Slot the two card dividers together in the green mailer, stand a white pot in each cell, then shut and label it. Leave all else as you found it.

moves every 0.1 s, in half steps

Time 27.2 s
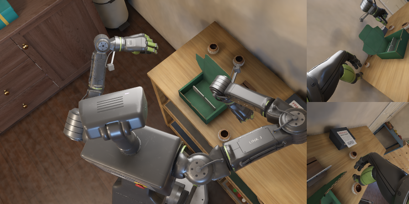C567 R549826366497600506583506445016t515531624i524563625m506563625r490540566l479539560e576754325 L458814438551584520414550511016t515469624i524438625m506438625r490460566l479461560e389832381

R537496502499538502500
R538500507496538502500
R538502513496538502500
R537502517497536500500e496500512
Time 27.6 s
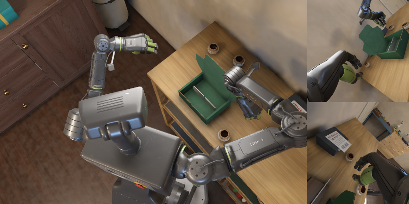C567 R557827368496600505564506423016t515531624i524563625m506563625r490540566l479539560e577755323 L458814438551584520414550511016t515469624i524438625m506438625r490460566l479461560e389832381

R536502516497536500500
R536502519496538502500
R533504519496538502500
R529506518496536502500
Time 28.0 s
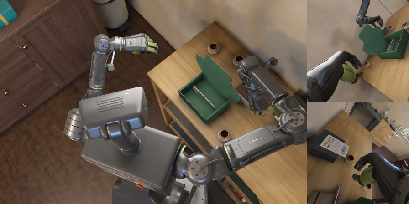C567 R565828372496600503540504408016t515531624i524563625m506563625r490540566l479539560e576756326 L458814438551584520414550511016t515469624i524438625m506438625r490460566l479461560e389832381

R525504520496536502500
R520504519497536500500
R515504520497538500500
R511504519496538502500
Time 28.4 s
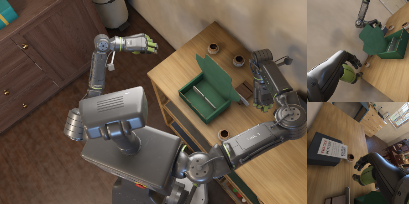C567 R570829377494600501513502401016t515531624i524563625m506563625r490540566l479539560e574759331 L458814438551584520414550511016t515469624i524438625m506438625r490460566l479461560e389832381

R505502519496536502500
R501502518496536502500
R495504519493538502500
R489504520493538502500
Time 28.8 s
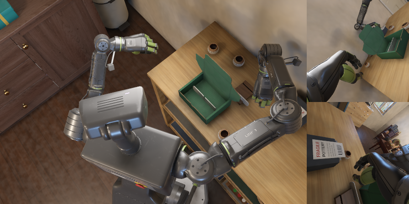C567 R570830381492600499485497401016t515531624i524563625m506563625r490540566l479539560e571762337 L458814438551584520414550511016t515469624i524438625m506438625r490460566l479461560e389832381

R485504519496536502500
R482502519496536502500
R476502520495536503500
R471502520495536503500
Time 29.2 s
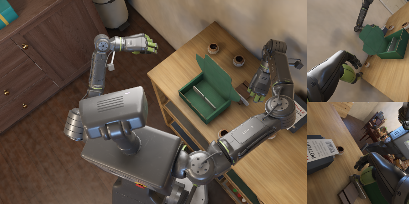C567 R567831386489599497458493409016t515531624i524563625m506563625r490540566l479539560e569766342 L458814438551584520414550511016t515469624i524438625m506438625r490460566l479461560e389832381

R466504519495538503500
R464504519496538505500
R464504519496536505500
R465502521495536503500e491504511
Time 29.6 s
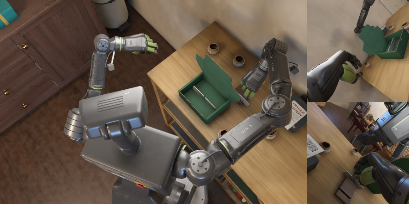C567 R559833391485599497435488425016t515531624i524563625m506563625r490540566l479539560e567769344 L458814438551584520414550511016t515469624i524438625m506438625r490460566l479461560e389832381

R465502518493538505500e495506506
R465504518495536503500
R470512515496532505500
R474520513497526503500
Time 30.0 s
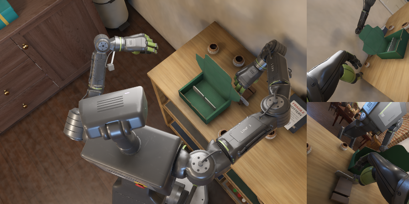C567 R552834395481598496418482445016t515531624i524563625m506563625r490540566l479539560e567771344 L458814438551584520414550511016t515469624i524438625m506438625r490460566l479461560e389832381

R485532506499516502500
R494538501
R498524499
R500506497
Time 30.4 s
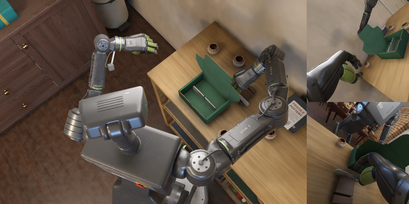C567 R550841396480598497415481451016t515531624i524563625m506563625r490540566l479539560e566775345 L458814438551584520414550511016t515469624i524438625m506438625r490460566l479461560e389832381

hold
hold
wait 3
R496496499
hold
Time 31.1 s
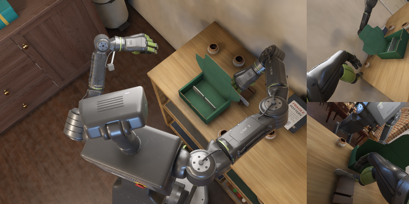C567 R550841396480598497415481451016t515531624i524563625m506563625r490540566l479539560e566775344 L458814438551584520414550511016t515469624i524438625m506438625r490460566l479461560e389832381

hold
hold
R497516497
R494536498
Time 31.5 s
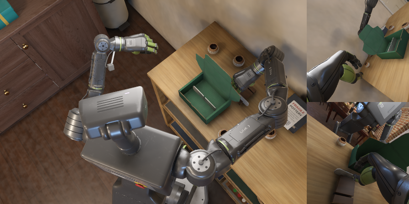C567 R550844396480598497415481451016t515531624i524563625m506563625r490540566l479539560e566775345 L458814438551584520414550511016t515469624i524438625m506438625r490460566l479461560e389832381

R494540498
R497532497
R500518497
hold
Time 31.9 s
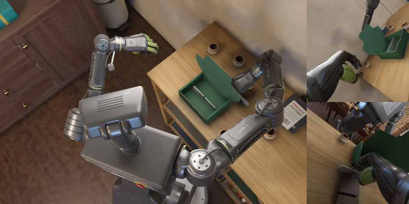C567 R549850396480598497415481451016t515531624i524563625m506563625r490540566l479539560e564780346 L458814438551584520414550511016t515469624i524438625m506438625r490460566l479461560e389832381

R498498499
hold
Rt500506500i500496500m500495500
hold
Ri500496500m500495500
Rt500505500i500496500m500495500
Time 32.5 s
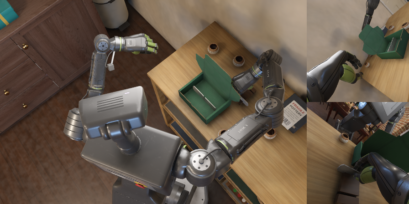C567 R549850396480598497415481451007t515537624i524559625m506558625r490540566l479539560e564780346 L458814438551584520414550511016t515469624i524438625m506438625r490460566l479461560e389832381

Rt500504500i500496500m500495500
Rt500505500i500496500m500495500
Rt500500499i500495500m500500499
Ri500495500
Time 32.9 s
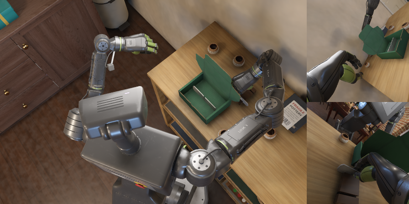C567 R549850396480598497415481451002t515538625i524554625m506555626r490540566l479539560e564780346 L458814438551584520414550511016t515469624i524438625m506438625r490460566l479461560e389832381

Rt500506498i499500499m500496498
Rt501513497i499498499m499493498r500500498l500500498
Rt502519494i498496497m499490496r500500497
Rt502519493i498493497m499490496l501500497
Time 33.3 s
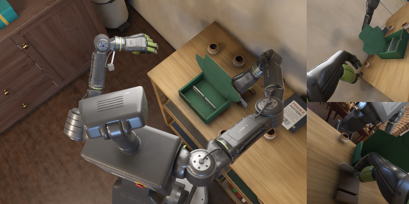C567 R549850396480598497415481451000t515541624i523554625m506555626r490540565l478539558e564780346 L458814438551584520414550511016t515469624i524438625m506438625r490460566l479461560e389832381

Ri498492496r500500497
Rm499490495r500500497l501501498
Ri499492497r500500497l501500498
Rr500500497l500500498
hold
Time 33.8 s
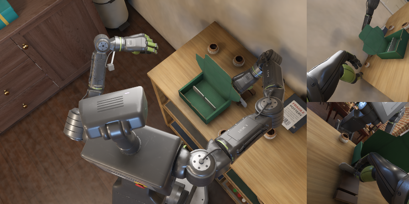C567 R549850396480598497415481451000t515541624i524553625m505554626r490540560l479540554e564780346 L458814438551584520414550511016t515469624i524438625m506438625r490460566l479461560e389832381

Rr500501497l500500498
hold
Rm500490495r500501498l500501498
R500494497
R500480497
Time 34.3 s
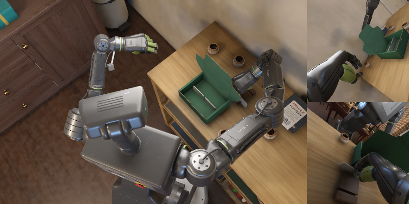C567 R549849396480598497415481451000t515541624i524553625m506554626r490541557l478541552e564779346 L458814438551584520414550511016t515469624i524438625m506438625r490460566l479461560e389832381

R498464499t502517494r499501499l500501499
R497458497
R498460499
R498474499r500502499
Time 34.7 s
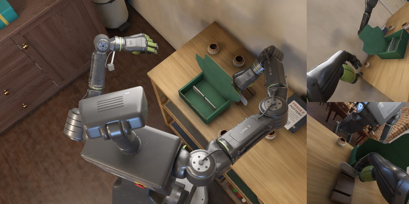C567 R549841396480598498415482451000t515541625i524553625m506553625r490542556l478542551e566775344 L458814438551584520414550511016t515469624i524438625m506438625r490460566l479461560e389832381

hold
L498498499
hold
R498496499
R496480505504502501500
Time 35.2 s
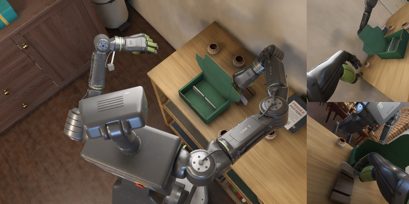C567 R549841396480598497415481451000t515541625i524553625m506553625r490543556l478542551e566775344 L458814438551584520414550511016t515469624i524438625m506438625r490460566l479461560e389832381

R493462515509504502500
R488452534517510504500
R481448552527514504500
R481446559532516505500
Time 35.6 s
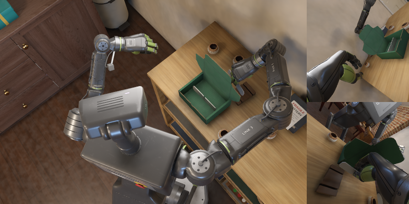C567 R546830406478596514412486456000t515541625i524553625m506553625r490543556l478542551e568771342 L458814438551584520414550511016t515469624i524438625m506438625r490460566l479461560e389832381

R481442562533518506500
R479436560532520508500
R479432558531520510500
R477428554530518511500e506480489
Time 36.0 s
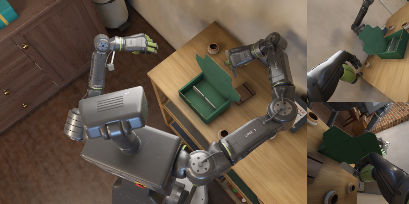C567 R542816420475589539407489466000t515541625i524553625m506553625r490543556l478542551e570767340 L458814438551584520414550511016t515469624i524438625m506438625r490460566l479461560e389832381

R476424552530518511500
R474420548528520513500t500517493i498493497m500490494
R472420541529520515500
R469418534527520517500
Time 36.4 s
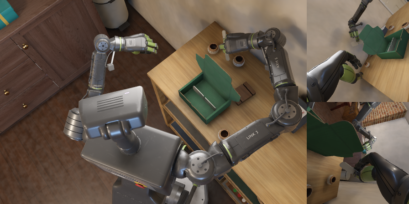C567 R536799431474575560404486477000t515540625i523553625m508553625r490543556l478542551e571764337 L458814438551584520414550511016t515469624i524438625m506438625r490460566l479461560e389832381

R466418529525522520500
R462422521522520523500
R454430512518520525500
R449446500510520529500
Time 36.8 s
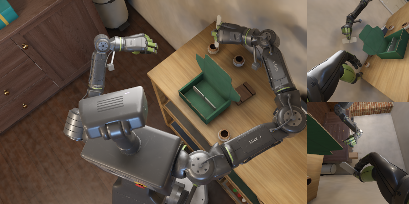C567 R527783436473561574405471489000t515540625i523553625m508553625r490543556l478542551e574763332 L458814438551584520414550511016t515469624i524438625m506438625r490460566l479461560e389832381

R443460487505518532500
R440480475498516532500
R440498467490514531500
R440516459486514530500
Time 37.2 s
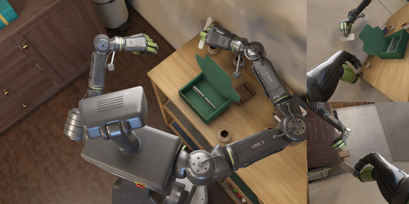C567 R515780430468557575414449502000t515540625i523553625m508553625r490543556l478542551e576766326 L458814438551584520414550511016t515469624i524438625m506438625r490460566l479461560e389832381

R442530453480512528500
R446538449477510525500
R450546447474510523500
R454550445471512520500
